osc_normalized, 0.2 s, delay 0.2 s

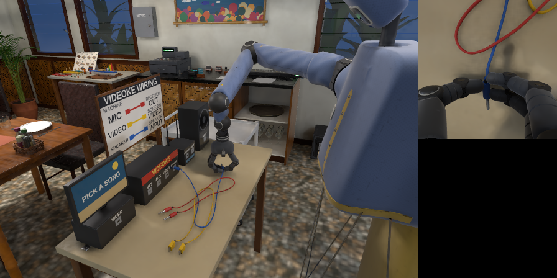R 582 -258 27, 2 -6 -100, 98 18 0, 6, tips 0 -18 158, 15 7 159, -15 15 159. Base. Camera 351 916 747, 22 -88 -42, -97 -23 -3

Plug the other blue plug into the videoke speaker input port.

[0.000, 0.000, 0.000, 0.000, 0.000, 0.000, 1.00, 0.000, 0.000, 0.000, 0.000, 0.000, 0.000, 0.000, 0.000, 0.000, 0.000, 0.000, 0.000]
